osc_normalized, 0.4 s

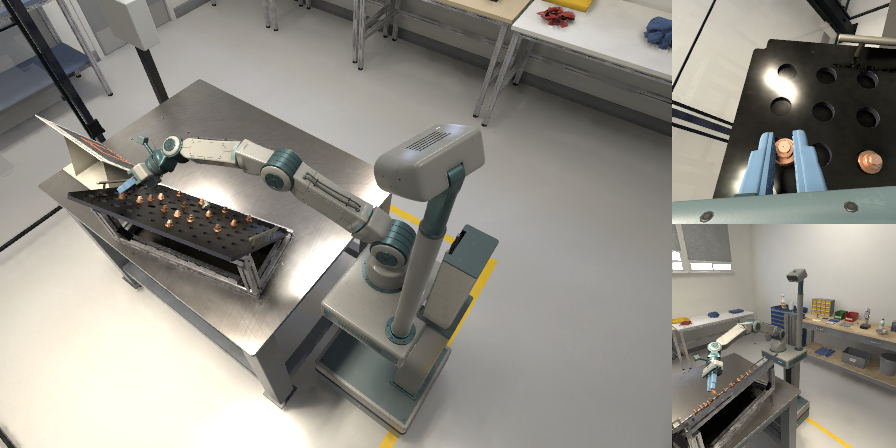R 840 339 312, 50 74 -46, 38 -66 -65, 15. Base. Camera -199 626 1284, 35 -47 -81, -81 -59 -1

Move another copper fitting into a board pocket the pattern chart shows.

[-0.113, -0.324, -0.253, -0.075, 0.196, -0.028, 1.00, 0.000, 0.000, 0.000]
